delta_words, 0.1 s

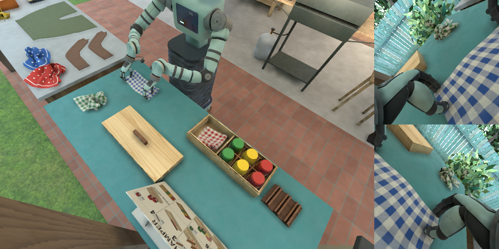R -348 848 932, 0 100 0, -68 0 -73, 32, tips 13 17 104, 18 62 105, 3 61 105. L -188 850 785, 0 100 0, 67 0 74, 32, tips 13 -17 104, 18 -62 105, 4 -62 105. Base. Camera 1646, 6 83 55, 100 -7 0

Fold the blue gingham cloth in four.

R down 4 tipaway 0t500501500i500500500m500500500 L down 2 close 1t500500500i500500500m500500500
